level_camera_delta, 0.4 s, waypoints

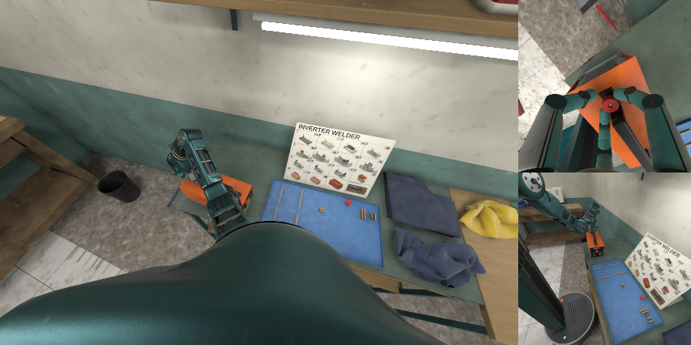R -298 656 396, 0 100 1, 99 0 14, 31, tips 0 -23 153, 22 12 153, -20 12 153. Base. Camera 804, 0 84 54, 100 0 0

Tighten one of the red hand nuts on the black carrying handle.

R501500507499568500478t500510496i487493494m514492493
